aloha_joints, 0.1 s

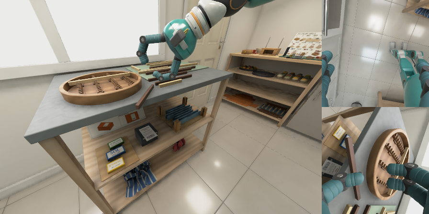R joints 15 99 -20 134 -117 27 -150, 428 -276 117, 64 41 -65, 55 36 76, 31, tips 0 -25 129, 12 23 131, -12 23 130. L joints 61 101 -18 110 -64 114 -52, 320 403 312, 0 -1 -100, 0 -100 1, 126, tips 0 75 145, 12 -74 147, -12 -74 147. Torso joints 480. Base. Head -46 33. Camera 170 -64 195, 59 -61 -54, -72 -70 0
[1.065, 1.764, -0.308, 1.922, -1.116, 1.998, -0.913, 1.00, 0.000, 0.075, 0.145, 0.012, -0.074, 0.147, -0.012, -0.074, 0.147, 0.260, 1.720, -0.343, 2.333, -2.041, 0.477, -2.621, 0.25, 0.000, -0.025, 0.129, 0.012, 0.023, 0.131, -0.012, 0.023, 0.130, 0.480, 0.000, 0.000, 0.000, -0.800, 0.567]

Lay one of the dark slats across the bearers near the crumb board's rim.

[1.066, 1.763, -0.308, 1.921, -1.116, 1.998, -0.914, 1.00, 0.000, 0.075, 0.145, 0.012, -0.074, 0.147, -0.012, -0.074, 0.147, 0.492, 1.639, -0.445, 2.280, -1.844, 0.724, -2.769, 0.25, 0.000, -0.025, 0.129, 0.012, 0.023, 0.130, -0.012, 0.023, 0.130, 0.480, 0.000, 0.000, 0.000, -0.799, 0.567]
